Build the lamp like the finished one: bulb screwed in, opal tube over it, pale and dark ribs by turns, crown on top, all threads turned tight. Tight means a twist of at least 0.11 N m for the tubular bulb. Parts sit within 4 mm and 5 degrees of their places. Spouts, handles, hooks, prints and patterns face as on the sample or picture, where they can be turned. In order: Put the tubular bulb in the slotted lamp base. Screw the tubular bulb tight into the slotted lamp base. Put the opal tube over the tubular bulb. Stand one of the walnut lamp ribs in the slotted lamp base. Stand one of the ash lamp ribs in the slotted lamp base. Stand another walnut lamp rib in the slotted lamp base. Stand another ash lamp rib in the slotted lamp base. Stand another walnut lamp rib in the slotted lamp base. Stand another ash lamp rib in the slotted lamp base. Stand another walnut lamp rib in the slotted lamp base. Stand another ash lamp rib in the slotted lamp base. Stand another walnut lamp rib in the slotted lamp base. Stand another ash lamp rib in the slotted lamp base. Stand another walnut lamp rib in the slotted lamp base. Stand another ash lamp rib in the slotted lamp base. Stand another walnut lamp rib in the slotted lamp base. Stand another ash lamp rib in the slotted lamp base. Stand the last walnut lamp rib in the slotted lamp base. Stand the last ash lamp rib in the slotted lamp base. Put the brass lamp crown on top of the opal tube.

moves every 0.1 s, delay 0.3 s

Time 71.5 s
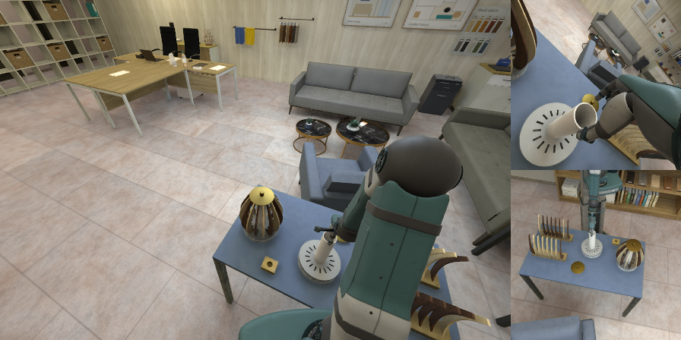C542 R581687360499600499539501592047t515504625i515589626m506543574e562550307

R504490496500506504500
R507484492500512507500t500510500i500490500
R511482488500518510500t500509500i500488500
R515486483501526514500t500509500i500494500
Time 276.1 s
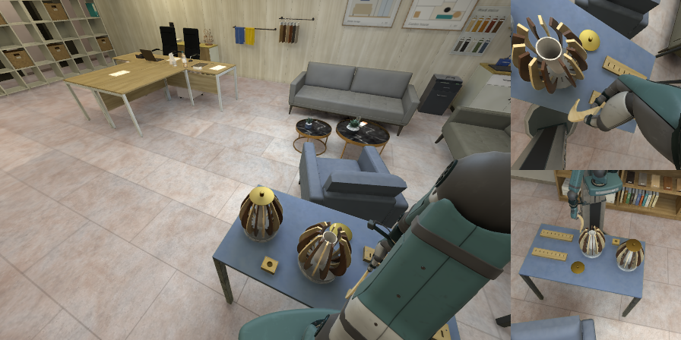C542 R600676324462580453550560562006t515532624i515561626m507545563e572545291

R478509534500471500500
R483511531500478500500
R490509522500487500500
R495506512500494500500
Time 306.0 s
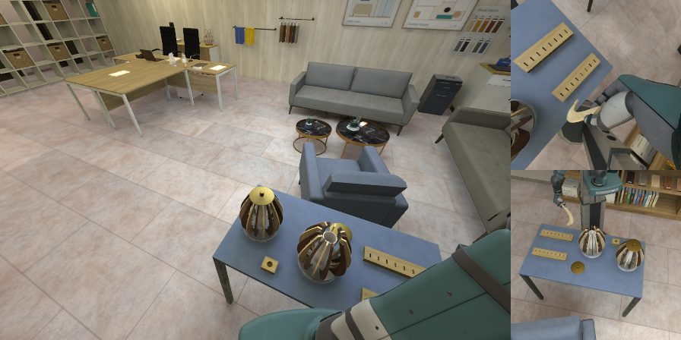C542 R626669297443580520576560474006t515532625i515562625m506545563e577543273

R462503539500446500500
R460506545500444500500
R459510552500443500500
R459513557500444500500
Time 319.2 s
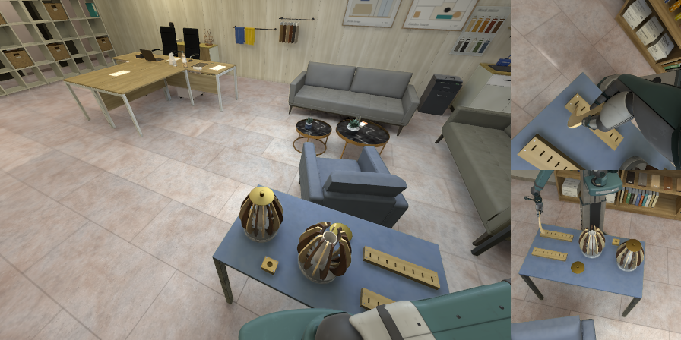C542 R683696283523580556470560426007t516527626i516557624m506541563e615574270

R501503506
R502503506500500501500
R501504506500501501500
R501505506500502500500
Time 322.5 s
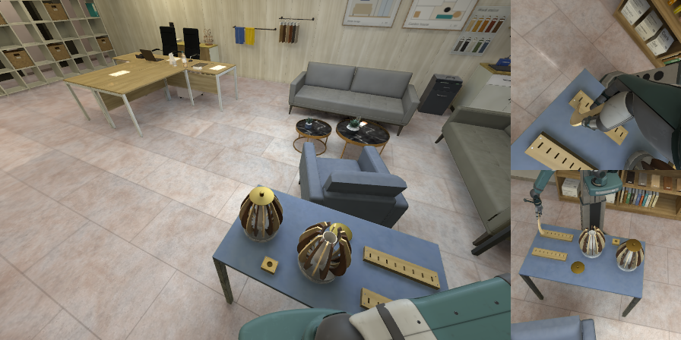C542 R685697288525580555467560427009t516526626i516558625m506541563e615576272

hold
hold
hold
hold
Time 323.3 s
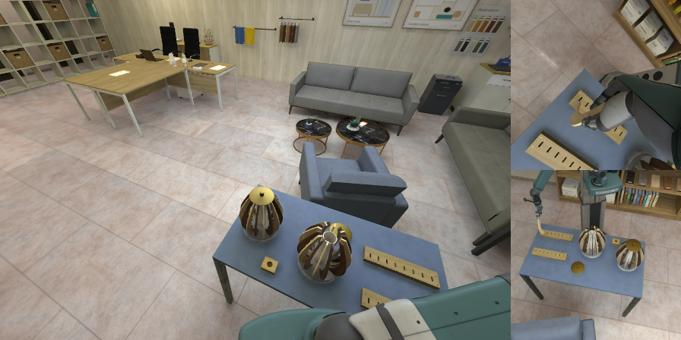C542 R685696288525580555467560427009t516526626i516558625m506541563e615575272

R499500493500502500500
R500500494500502500500
R500501494500502500500
R500501494500502500500
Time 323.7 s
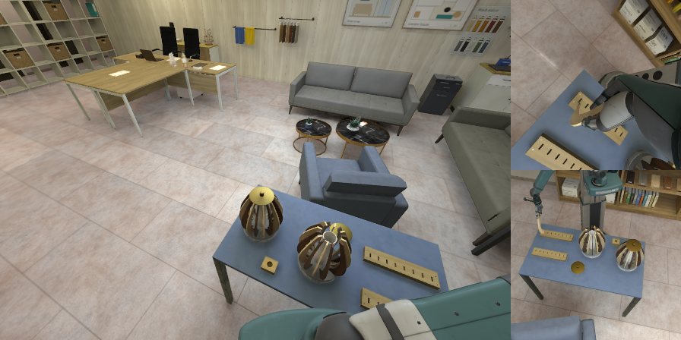C542 R685697286526580554466560428009t516526626i516558625m506541563e615575272

R500501494500502500500
R500501496500502500500
R500502498
R500502499
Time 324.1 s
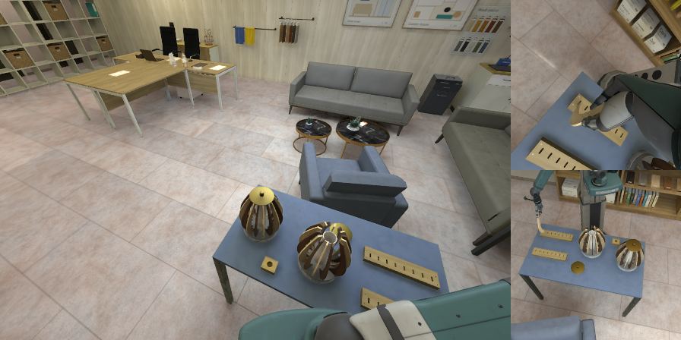C542 R685697283528580554464560429009t516526626i516558625m506541563e615575270

R499501498
R498501497
R498500497
R499501498
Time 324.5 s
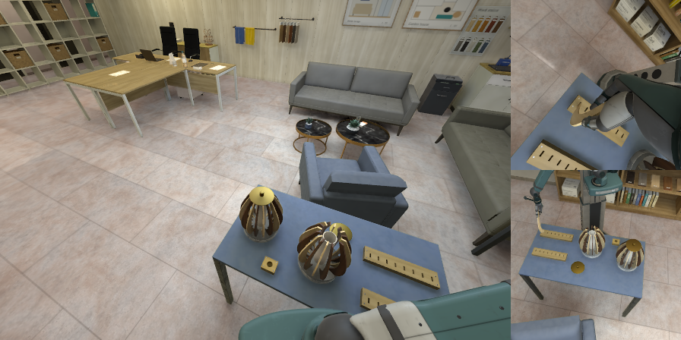C542 R685698282529580553462560430009t516526626i516558625m506541563e616576270

R500503499
R500504501
R501502504
R501501506
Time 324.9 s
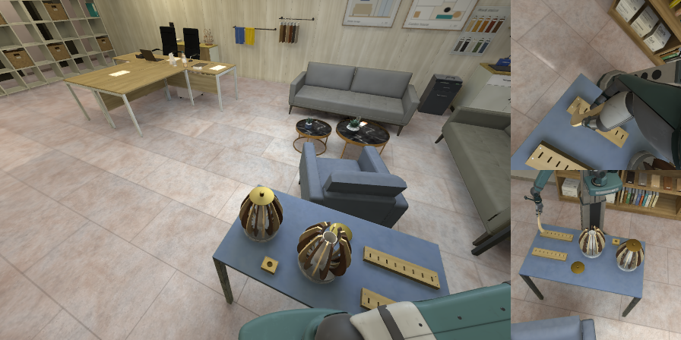C542 R685698281529580553462560430009t516526626i516558625m506541563e616576269

R501501506500499500500
R501501506
R501501506
R501501506
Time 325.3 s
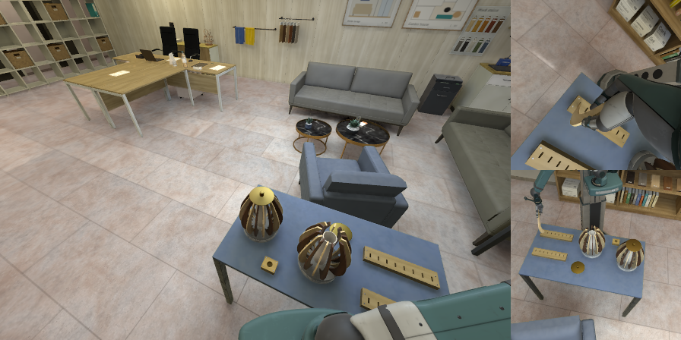C542 R685699282529580553462560430009t516526626i516558625m506541563e616577270

R499501498
R499501496
hold
hold
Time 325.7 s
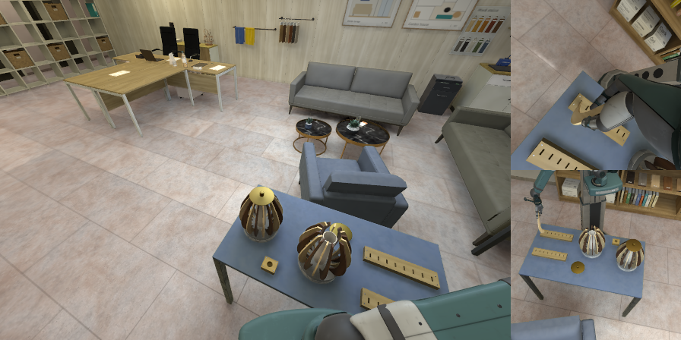C542 R686699285528580553463560429009t516526626i516558625m506541563e616577271

hold
hold
R500501501
R500501504
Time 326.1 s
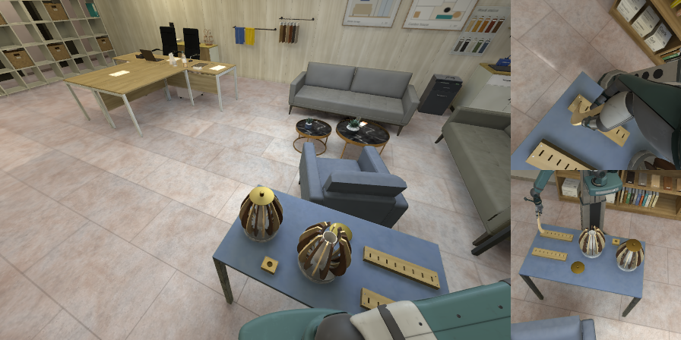C542 R685699284528580553463560429009t516526626i516558625m506541563e616577271

R501501506
R501502506500499500500
R501502506
R500503506500499500500
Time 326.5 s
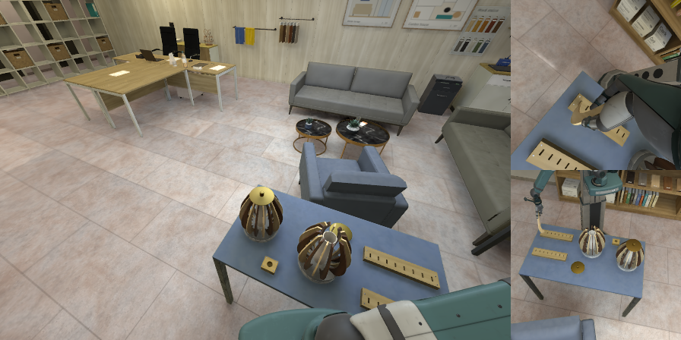C542 R685699285528580553463560429009t516526626i516558625m506541563e616577271

R499504506500498500500
R499505505
R501500500500500500500
R501499499500500500500
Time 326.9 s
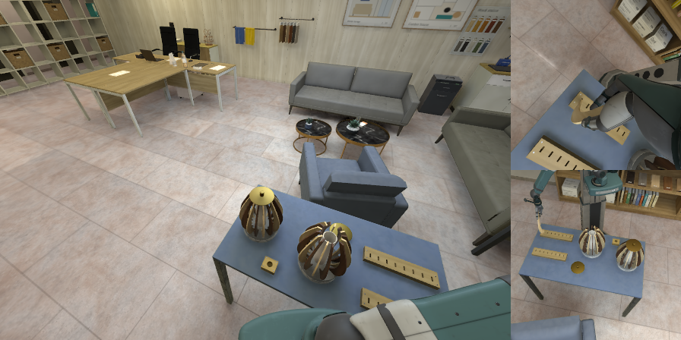C542 R686699287528580554464560429009t516525626i516557624m506541563e616577272

hold
hold
hold
hold
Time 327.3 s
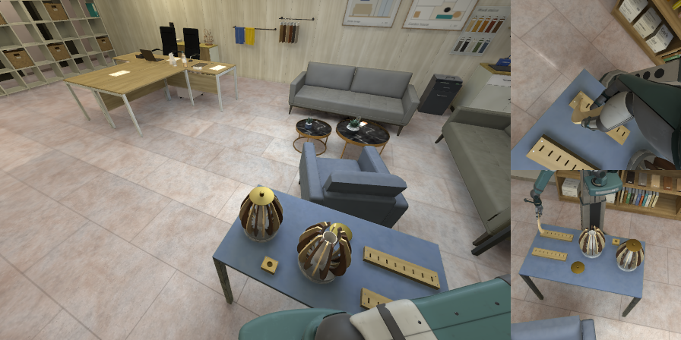C542 R686699287527580554465560428009t516525626i516557624m506541563e616577272

R500499501500499501500
R500497501
R500496501
R500495500
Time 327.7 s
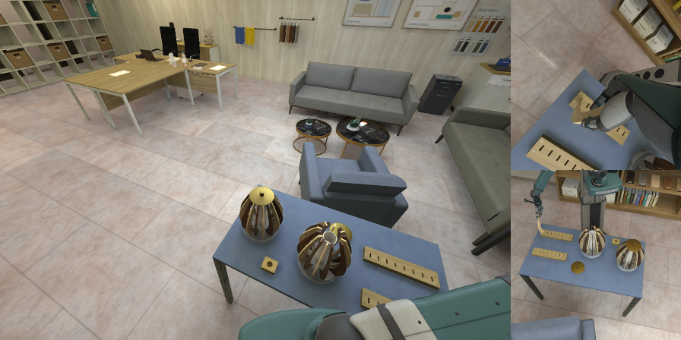C542 R686699287527580554465560428009t516525626i516557624m506541563e616577272

R500495500
hold
R500498500
hold
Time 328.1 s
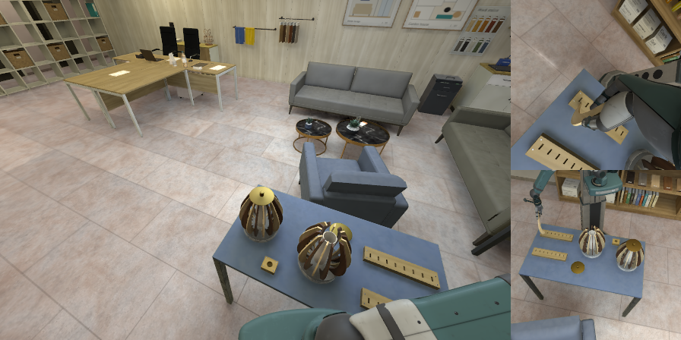C542 R685697287526580554465560428009t516526626i516558625m506541563e616577272

hold
hold
hold
hold
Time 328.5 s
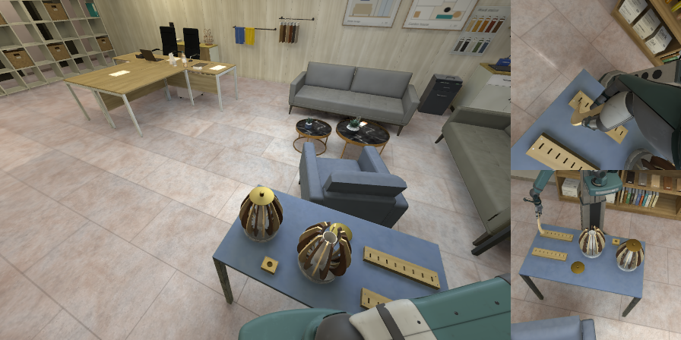C542 R685697287526580554465560428009t516526626i516558625m506541563e615576272

hold
R500500499
R500501497
R500501496500501500500
R500501495500502500500
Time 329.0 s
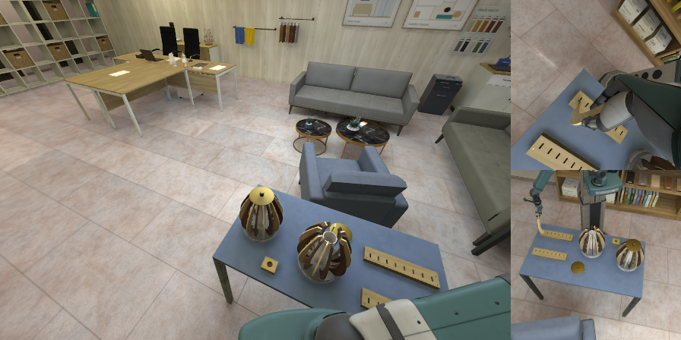C542 R685697287526580554465560428009t516526626i516558625m506541563e615576272

R500501495500502500500
R499501496
R499502496500501500500
R500501496500502500500
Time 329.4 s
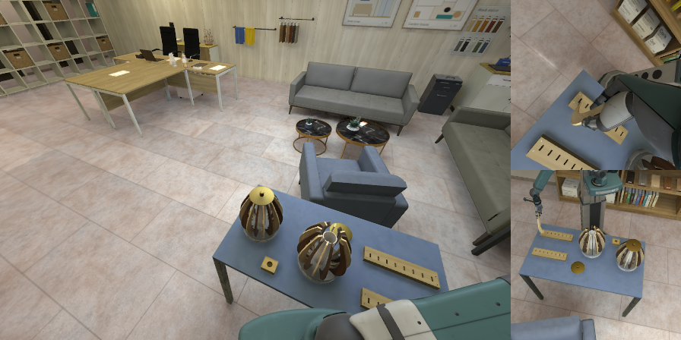C542 R686697286527580554464560429009t516526626i516558625m506541563e616576272

R500502496
R500502498
R499502499
R499501499
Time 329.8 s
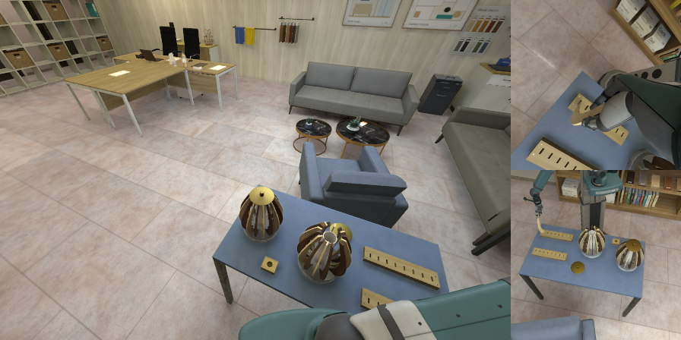C542 R686698284528580553463560429009t516526626i516558625m506541563e616576271

R499501497
R499500497
R499501498
R499503499
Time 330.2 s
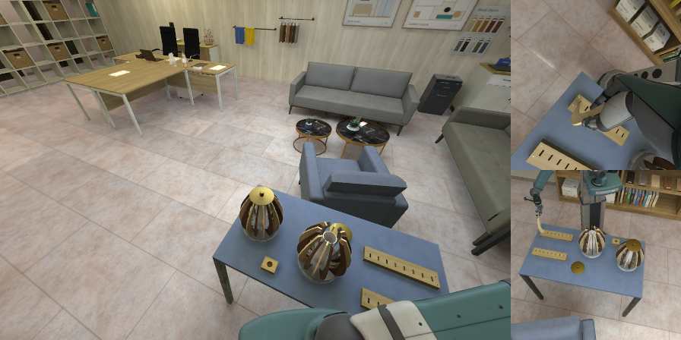C542 R685698283528580553462560430009t516526626i516558625m506541563e616577270

R500504501
R501503504
R502501505
R502500506500499500500
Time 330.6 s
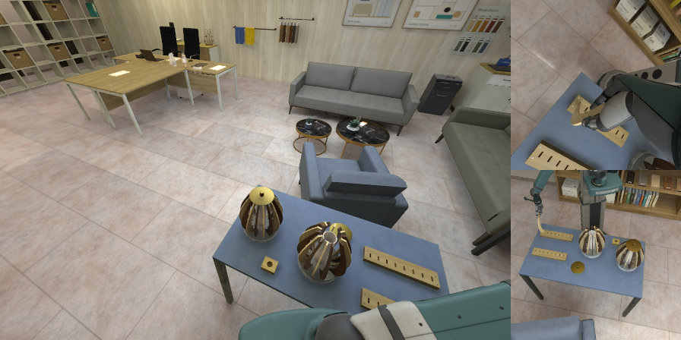C542 R685699282528580553462560430009t516526626i516558625m506541563e616577270

R502500506
R502500506
R502500505
R502501505500499499500
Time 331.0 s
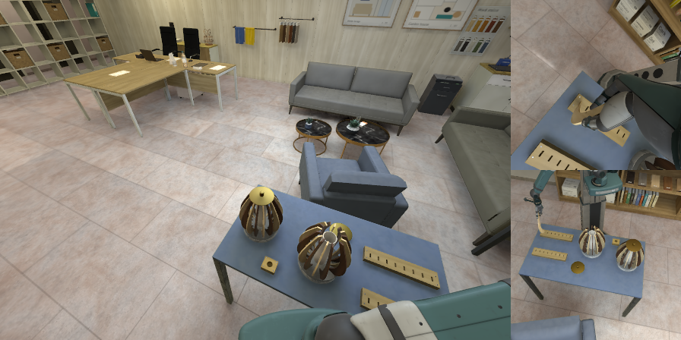C542 R686700284528580553462560429009t516526626i516558625m506541563e617578271

R500502505
R498502505500498500500
R498502505500498500500
R498503505500498500500
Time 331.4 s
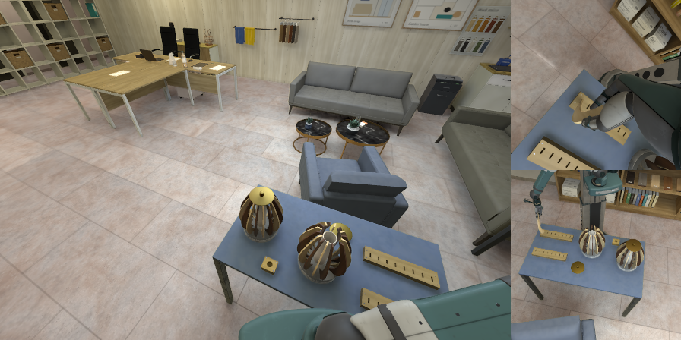C542 R687700287528580554463560429009t516526626i516558625m506541563e617579272

R498504505
R499505504500499500500
R499504503
Rm499499501
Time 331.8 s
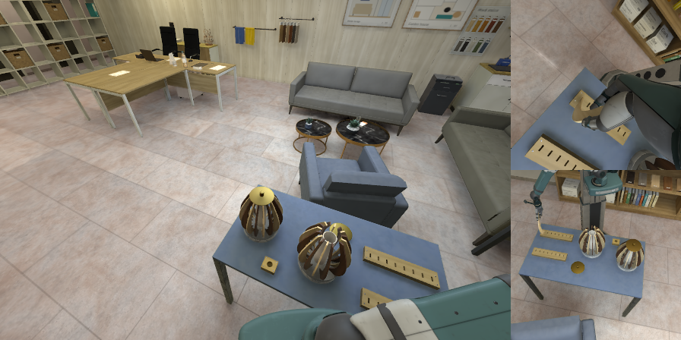C542 R686701289526580554465560428009t516526626i516558625m506541563e617579273

R500501500m499499502
Ri501491497m499499502
hold
Rt501510498i501494498
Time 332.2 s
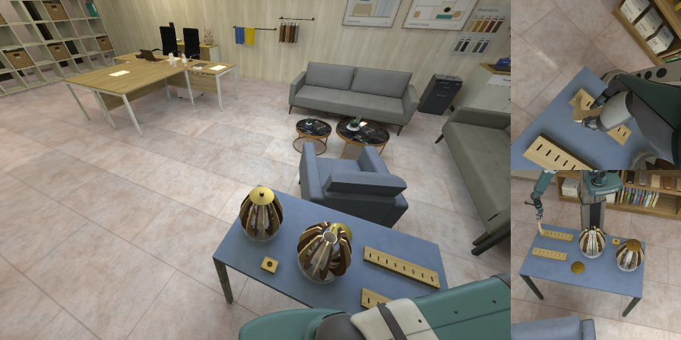C542 R685703290526580554466560428009t516526626i516558625m506541563e617580274

R500498501t500501500i500499500m500500499
R500497500t500498500i500501500
R499496500t500496500i500503500
R499495499500499500500t500493499i500507500m501501501
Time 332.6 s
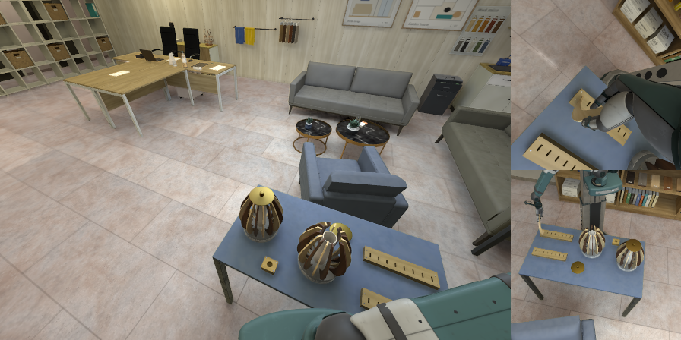C542 R685703290526580554466560428009t516526626i516559625m505539565e617580274

R500494498t499497499i499509500m501502505
R501492497500499500500t500501499i499506500m501501505
R499488495t499504499m501501506
R498486495t500504499m500502505
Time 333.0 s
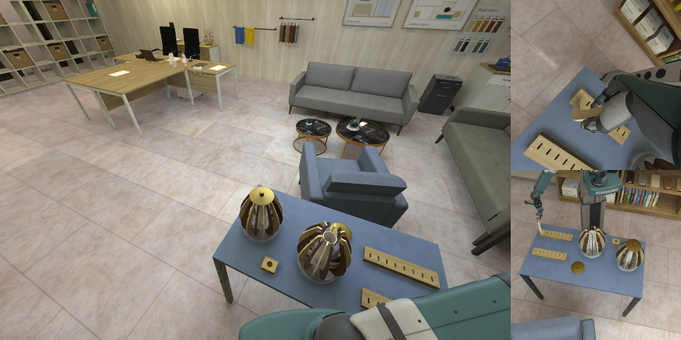C542 R685701290525580555466560428017t516520626i516564625m505540565e617579274

R498489496500501500500m500501503
R499494498
Rm500501502
hold
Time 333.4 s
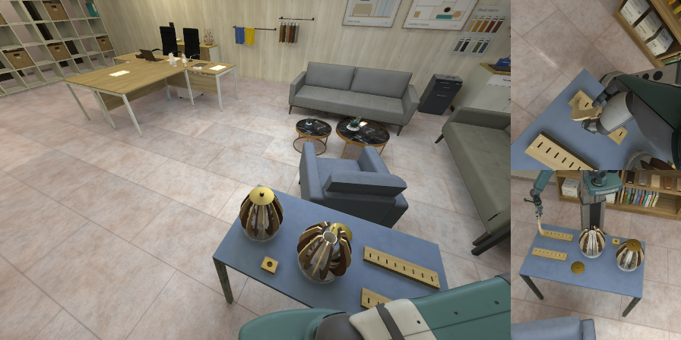C542 R685696288525580555467560427017t515523624i515568625m506542572e615576273

hold
Rm500501501
Rt500502500i500499500
R500500501500499500500t500504500i500497500
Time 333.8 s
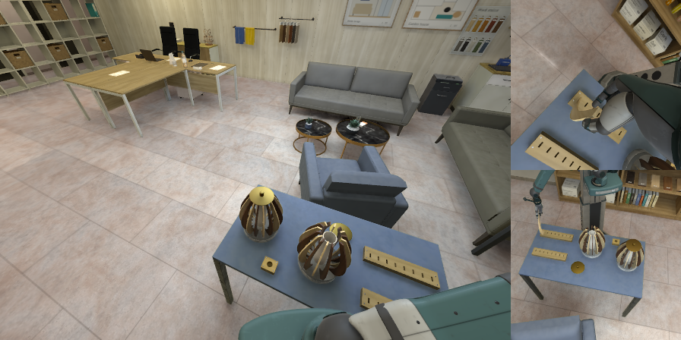C542 R685695287525580555466560428016t515524624i515569625m506543573e615575272

R500500501500498500500t500504500
R500500501500498500500t500504500i500496500
Rt500504500i500496500
Rt500504500i500496500
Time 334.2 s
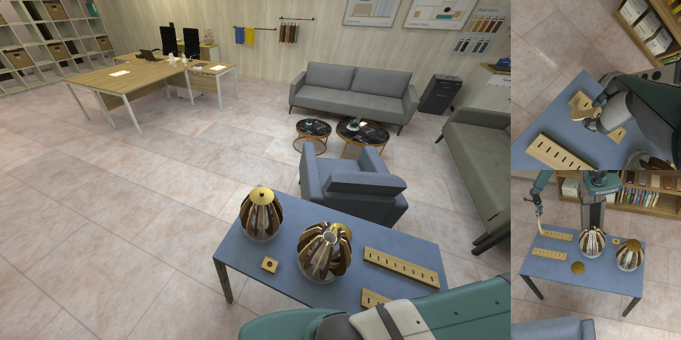C542 R685695288525580555467560427014t516527624i516567625m506543574e615575272

Ri500496500
Rt499500500i500499500
Rt500505498i501495498m500500499
R500498500t500510497i501491497m500500497
R500496500t501513496i501489496
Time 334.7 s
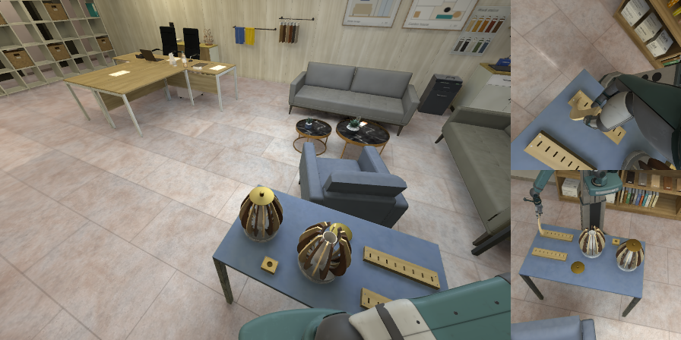C542 R685695288524580555468560427008t516531624i516563625m506543574e615575272

R500493500m500500497
R500489500i502489497m500500497
R500485500m500500497
R500482500m500500497
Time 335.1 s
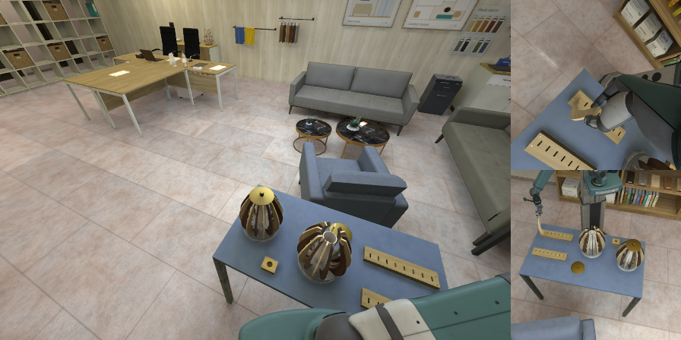C542 R685695288524580555468560427006t515532624i515562625m506543572e614574272

R498478500500498500500
R496472500500496500500m500500497
R490467499500493500500
R483464499500488500500m500500497
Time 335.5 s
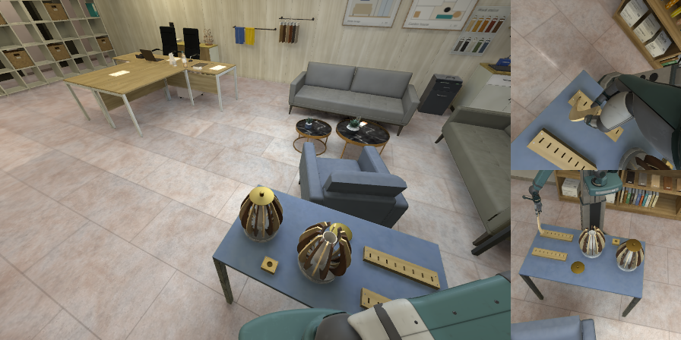C542 R685689288524580555468560427006t515532624i516562625m506544568e612571272

R475468499500482500500
R469476500500478500500
R463486500500473501500m500501498
R458494501500469501500
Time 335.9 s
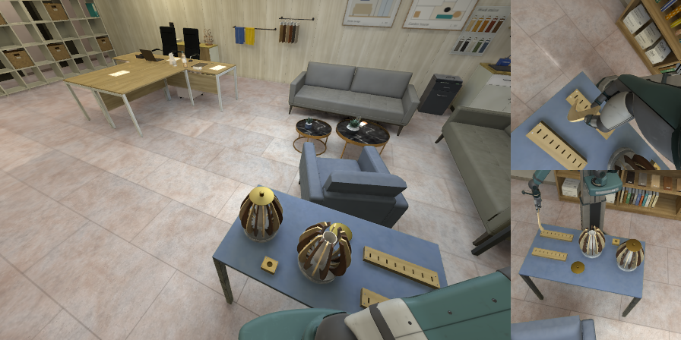C542 R681676288519580557476560424006t515532624i516562625m506544565e605562271

R456499503500466500500
R456500505500464500500
R457500507500464501500
R458500509500463501500
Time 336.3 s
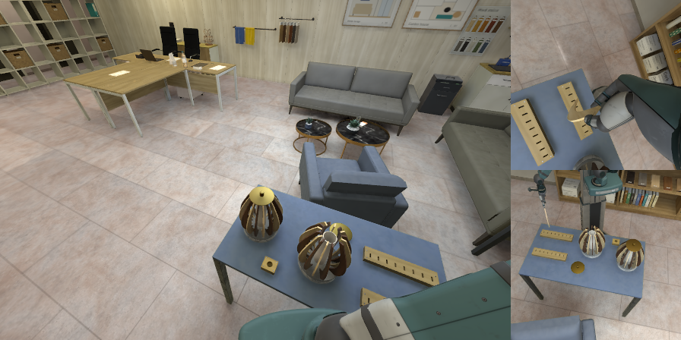C542 R665669288496580560505560420006t515532624i516562625m506544563e594553269

R459500512500461500500
R459500515500460500500
R460499518500459500500
R461499521500457501500
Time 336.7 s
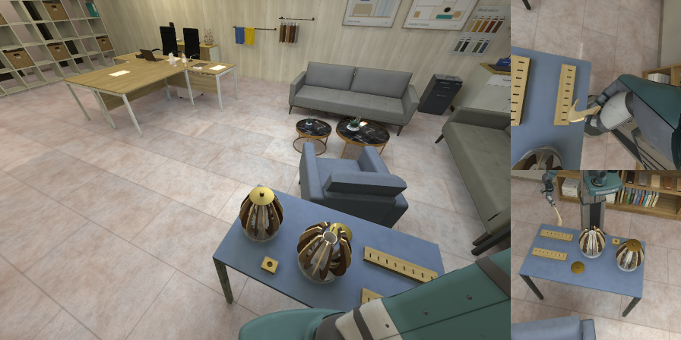C542 R645669290466580550545560434006t515532624i516562625m506545563e586547270

R462500524500454501500
R462500527500453500500
R462500530500451500500t502510497
R462500532500450500500
